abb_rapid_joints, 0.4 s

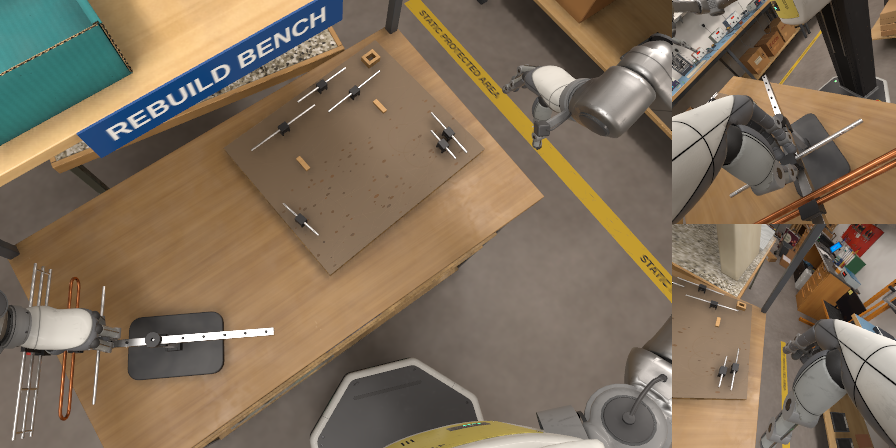R joints 69 73 -38 99 -107 86 -141, 632 -296 276, 0 0 -100, 100 0 0, 104, tips 9 -10 133, 25 112 135, 7 113 135, -11 113 131. L joints 78 108 -83 97 144 -88 -96, 417 555 173, -2 0 -100, 14 99 0, 12, tips 16 -35 134, 27 -63 136, 7 -64 135, -11 -47 60. Torso joints 611. Base. Camera 252 154 1098, 29 -7 -95, -23 -97 0
T_ROB_R: MoveAbsJ [69.0,73.4,-38.1,99.4,-106.6,85.8,-141.3], vmax, fine, tool0;
T_ROB_R: g_MoveTo 103.7;
T_ROB_R: Set_thumb [8.8,-10.0,133.1];
T_ROB_R: Set_index [24.9,112.2,134.9];
T_ROB_R: Set_middle [6.5,112.7,135.3];
T_ROB_R: Set_ring [-11.4,113.1,131.3];
T_ROB_L: MoveAbsJ [77.7,107.8,-82.7,96.6,143.7,-87.8,-96.1], vmax, fine, tool0;
T_ROB_L: g_MoveTo 12.4;
T_ROB_L: Set_thumb [16.1,-35.2,133.6];
T_ROB_L: Set_index [26.6,-63.2,135.5];
T_ROB_L: Set_middle [6.6,-64.4,135.2];
T_ROB_L: Set_ring [-10.9,-47.1,60.3];
Set_torso [610.8];
Set_base [0.0,0.0,0.0];

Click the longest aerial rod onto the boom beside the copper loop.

T_ROB_L: MoveAbsJ [76.3,107.3,-83.4,96.7,143.4,-86.1,-97.3], vmax, fine, tool0;
T_ROB_L: g_MoveTo 0.0;
T_ROB_L: Set_thumb [17.1,-58.3,124.9];
T_ROB_L: Set_index [23.1,-50.8,130.7];
T_ROB_L: Set_middle [6.1,-54.5,130.3];
T_ROB_L: Set_ring [-10.9,-46.5,60.2];
Set_base [0.0,0.1,0.0];
